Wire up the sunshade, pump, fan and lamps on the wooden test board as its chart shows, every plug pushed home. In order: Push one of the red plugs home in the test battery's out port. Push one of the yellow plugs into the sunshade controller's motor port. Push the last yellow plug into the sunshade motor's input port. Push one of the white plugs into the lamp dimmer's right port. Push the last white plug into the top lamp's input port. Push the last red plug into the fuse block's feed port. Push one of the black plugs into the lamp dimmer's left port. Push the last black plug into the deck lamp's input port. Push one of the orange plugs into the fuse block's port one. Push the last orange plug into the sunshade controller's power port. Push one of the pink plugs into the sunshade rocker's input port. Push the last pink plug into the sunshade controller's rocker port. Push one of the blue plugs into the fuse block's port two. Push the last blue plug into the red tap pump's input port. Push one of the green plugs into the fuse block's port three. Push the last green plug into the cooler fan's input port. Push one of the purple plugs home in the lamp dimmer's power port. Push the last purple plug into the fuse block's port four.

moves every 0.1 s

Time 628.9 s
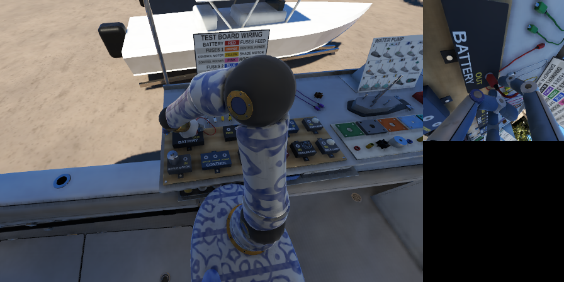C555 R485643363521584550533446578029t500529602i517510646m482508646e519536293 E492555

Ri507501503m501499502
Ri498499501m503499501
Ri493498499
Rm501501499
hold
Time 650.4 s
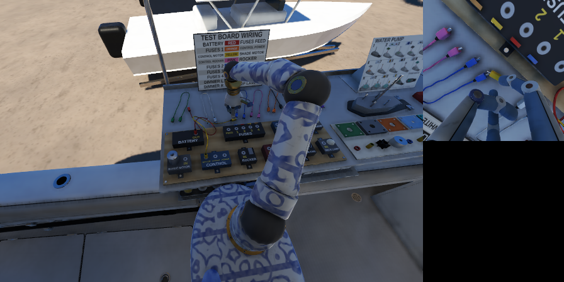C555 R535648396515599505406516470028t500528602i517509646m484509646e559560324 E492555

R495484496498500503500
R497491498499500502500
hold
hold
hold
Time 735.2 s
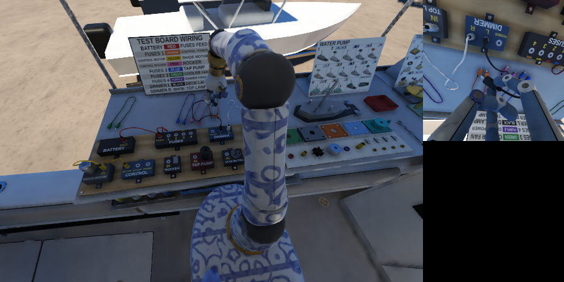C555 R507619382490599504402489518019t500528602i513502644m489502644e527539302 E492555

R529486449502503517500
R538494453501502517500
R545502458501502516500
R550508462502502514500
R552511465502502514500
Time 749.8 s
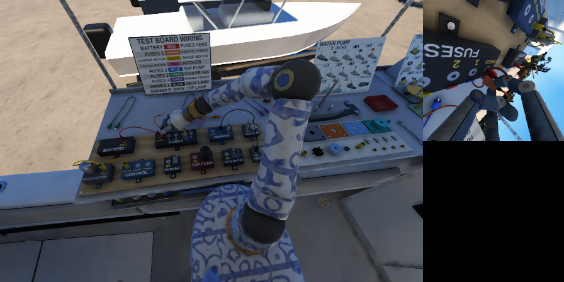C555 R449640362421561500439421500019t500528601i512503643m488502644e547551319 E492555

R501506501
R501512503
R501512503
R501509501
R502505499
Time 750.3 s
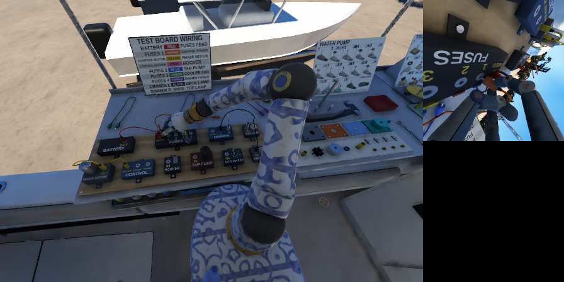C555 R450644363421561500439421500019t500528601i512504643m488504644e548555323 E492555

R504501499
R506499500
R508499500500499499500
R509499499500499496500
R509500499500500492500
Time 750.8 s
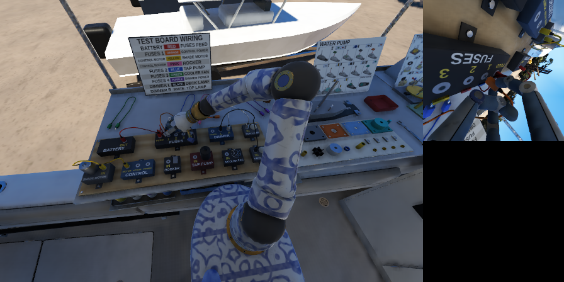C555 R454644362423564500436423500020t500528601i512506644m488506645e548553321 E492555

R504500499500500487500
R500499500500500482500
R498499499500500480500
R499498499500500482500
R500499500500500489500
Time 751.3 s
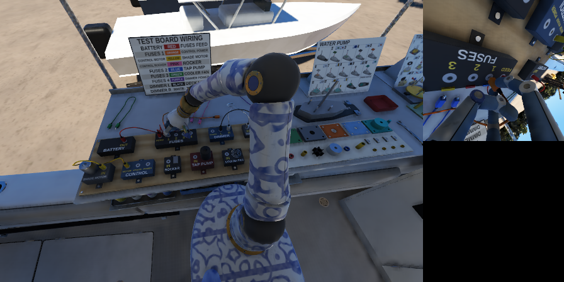C555 R454644362445584499416445500020t500528601i512505643m488506645e531544311 E492555

R500500500500500495500
hold
hold
hold
R501502499
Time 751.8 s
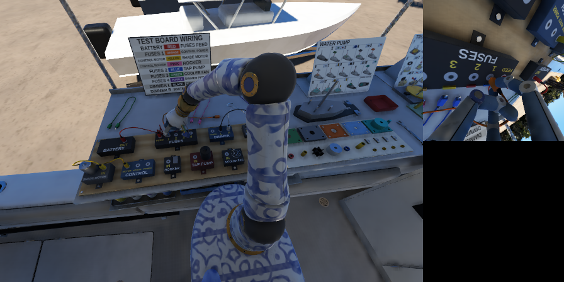C555 R454644362447585500415447500020t500528601i512505643m488507645e528544310 E492555

R501504499
R500505499
R500506499500500500500
R500507499
R500508499
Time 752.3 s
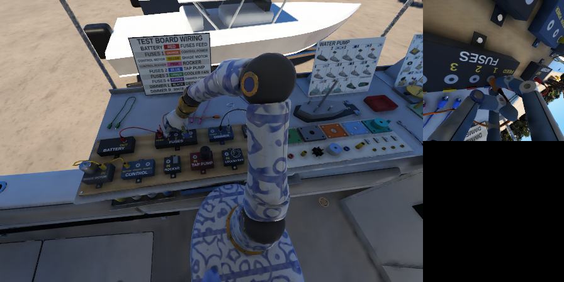C555 R455645362447585500415447500021t500528601i512505643m489508644e528544311 E492555

R499509500
R499509500
R499509500
R499508499
R499508499
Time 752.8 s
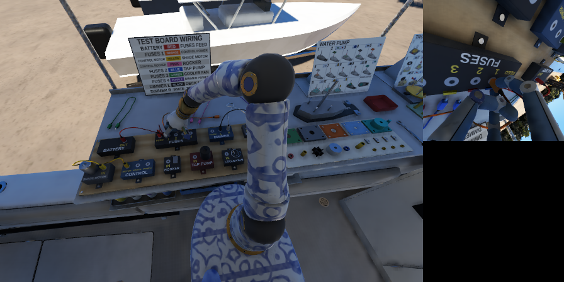C555 R454646362447584500416447500021t500528601i512506643m488509644e528545312 E492555

hold
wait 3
Rt500500501i497501497m503499497
Rt500500499i508505498m492505499
Rm492504498
Ri509504499m491505499
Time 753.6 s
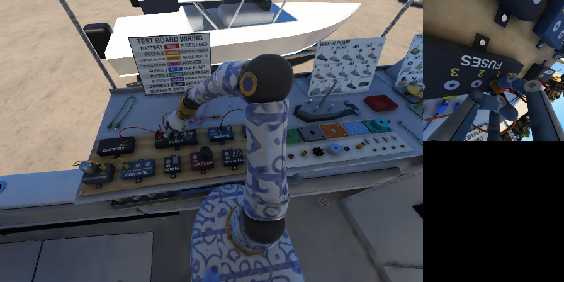C555 R455648362447585500415447500029t500528601i517509641m483512643e528545312 E492555

Ri505502502m496501501
Ri499499503m501498503
Rt500500501i494497502m505495502
Rt500500502i494498503m504496503
R500500500i498499503
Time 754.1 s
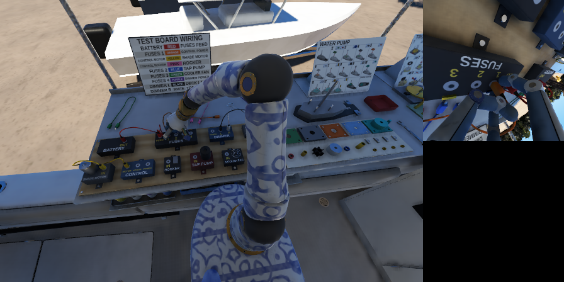C555 R454648362447585500415447500029t500528601i517509644m482510645e528545313 E492555

hold
hold
hold
R504487500500500499500i499500500
R508473501500500497500
R511460503501500488500
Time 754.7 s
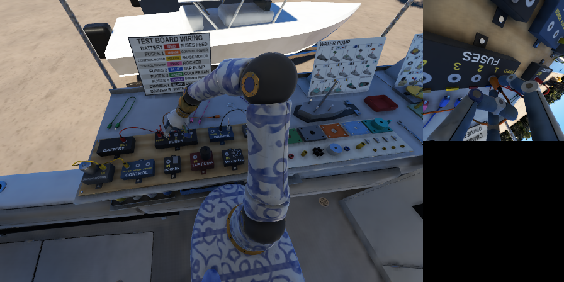C555 R456643362449586500414449500028t500528602i517509646m483510647e528543309 E492555

R512453507500499479500
R516454514500499472500
R524460523501500469500
R534472532501500472500
R541485537501499478500
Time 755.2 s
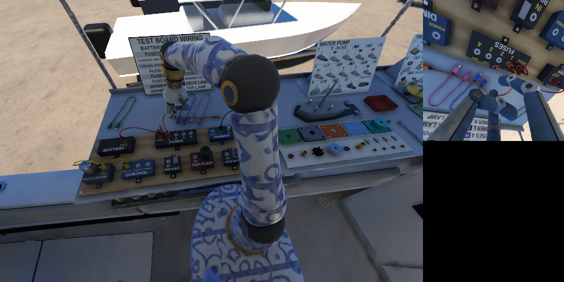C555 R470621372492600500400492499028t500528602i516509646m483510647e518542305 E492555

R545494539501498483500
R546499539501499485500
R546503539501499486500
R545509539501498486500
R540523535501498487500
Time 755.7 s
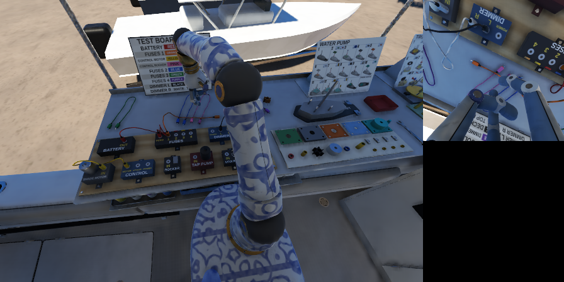C555 R495621392519598500402519497028t500528602i516509646m483510647e516552318 E492555

R534536529501498488500
R524543521501498490500
R516545513501499492500
R509539507501499495500
R505530505501499497500
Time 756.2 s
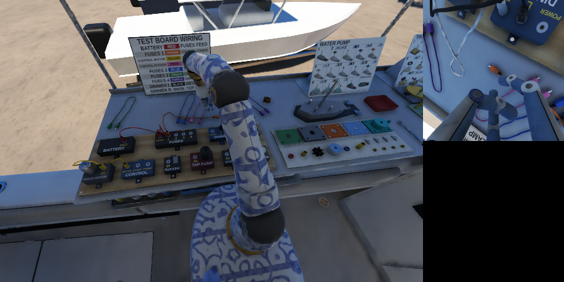C555 R507641402534594501406534495028t500528602i516509646m483510647e514562327 E492555

R503516502
hold
hold
R500500500
hold
hold
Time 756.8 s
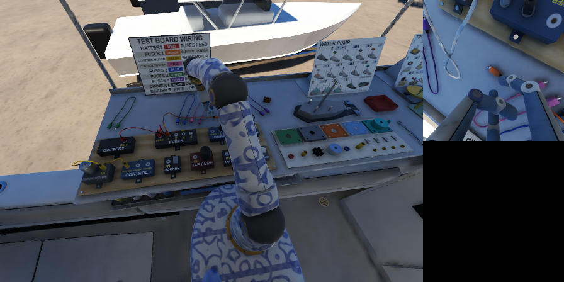C555 R508645402536593502407536494028t500528602i516509646m483510647e514564328 E492555

R504514500501500497500
R508528500501499494500
R508529500501499494500
R507522499501500495500
R504512499
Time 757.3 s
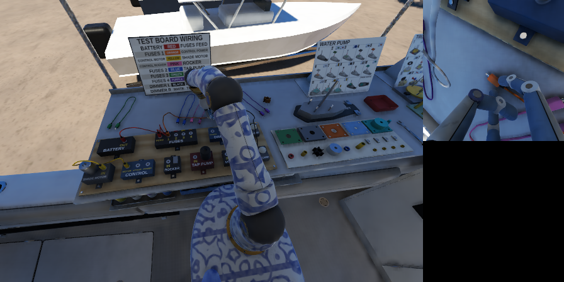C555 R511656402543590503410543494028t500528602i516509646m483510647e511568330 E492555

R501504500500500499500
hold
hold
Ri492495500m508495500
Ri483490490m517490490
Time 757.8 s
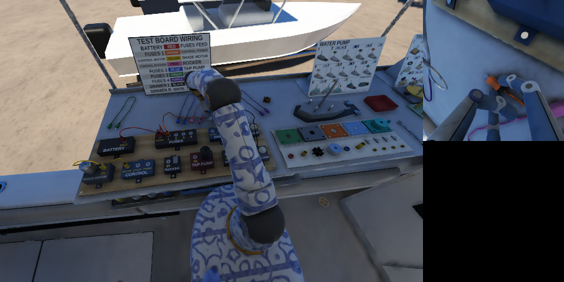C555 R512657402544590503410544494026t500528602i515509647m484509647e511568331 E492555

Ri483490490m517490490
Ri482492489m518492489
Ri480497488m520497488
Ri478500488m522500488
hold
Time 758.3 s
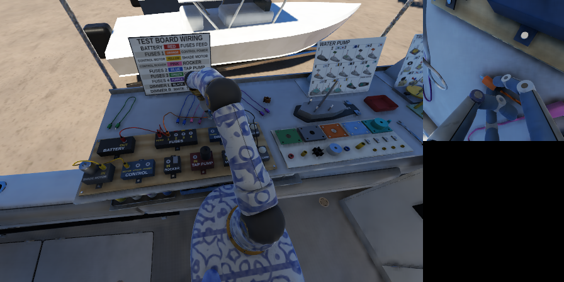C555 R512657402544590503410544494019t500528602i512501643m488501644e511568331 E492555

Rt500500499i479500489
hold
hold
hold
R498486497500499501500
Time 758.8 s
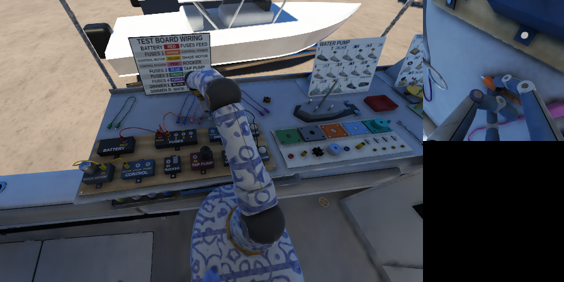C555 R512657402544590503410544494019t500528601i512502644m488503644e511568331 E492555

R496471495499499502500
R494458493499499503500
R493450493500499503500
R493444492500498503500
R492441491499498504500
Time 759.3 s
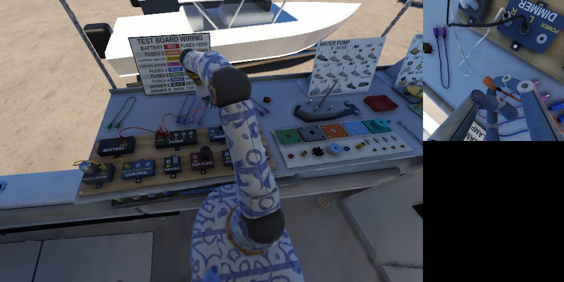C555 R508631398538592505408539491019t500528601i512502644m488503644e514557323 E492555

R490442489498498505500
R486445485499498505500
R478453476499498506500
R470464468498498508500
R464479461497498509500
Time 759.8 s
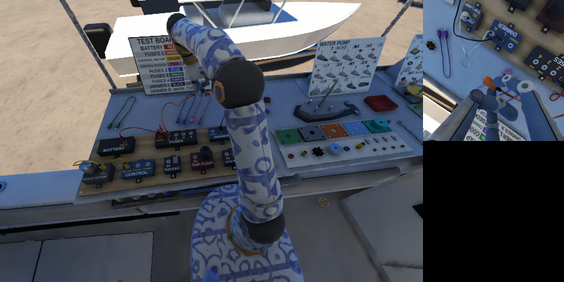C555 R498608388528596505405528487019t500528601i512502644m488503644e516547312 E492555

R460492457497497509500
R459498456498497510500
R458500456498498510500
R458501456497498510500
R458501456497498510500
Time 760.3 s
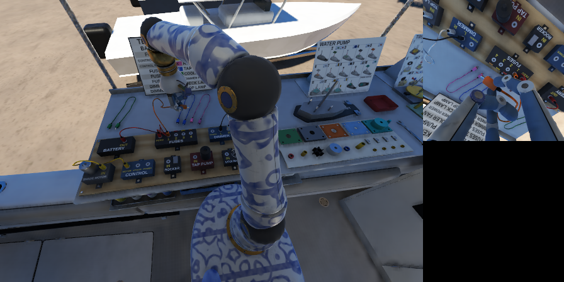C555 R472606363509600503402509481019t500528601i512502644m488503644e517539298 E492555

R458501455497498510500
R458501455497498510500
R458502456496498511500
R459505457496497512500
R462515459495497515500
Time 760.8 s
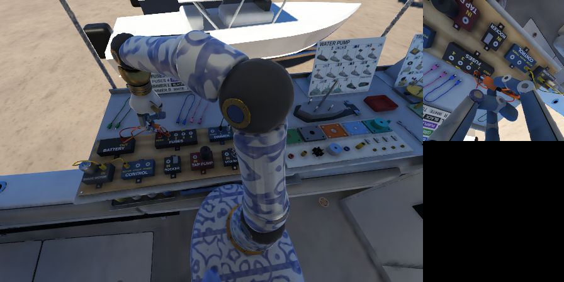C555 R449608339489599498404489476019t500528601i512502644m488503644e517535289 E492555

R465526462494498520500
R472539469493499525500
R480548477492499528500
R488551485492500528500
R492548491493501525500
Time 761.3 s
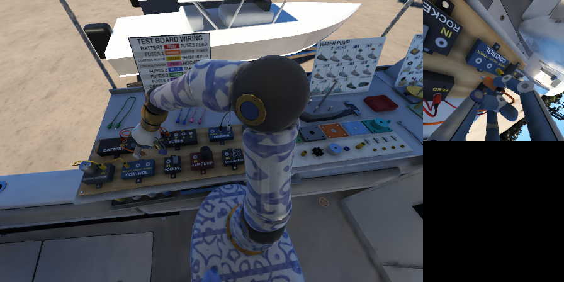C555 R435630325447584485419445478019t500528601i512502644m488503644e521534289 E492555

R495539494495501520500e505511532
R497529495496501515500
R499517497
R500506500499500503500
hold
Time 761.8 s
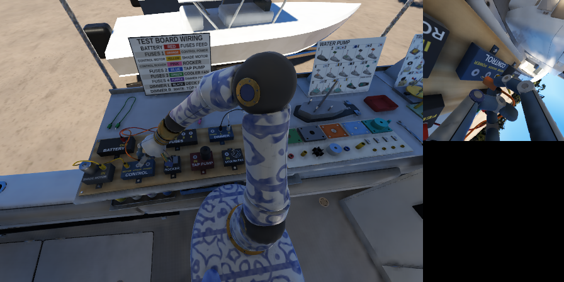C555 R433640323433572482431431481019t500528601i512502644m488503644e524539301 E492555

hold
hold
R500507502
R500513503
R500512503
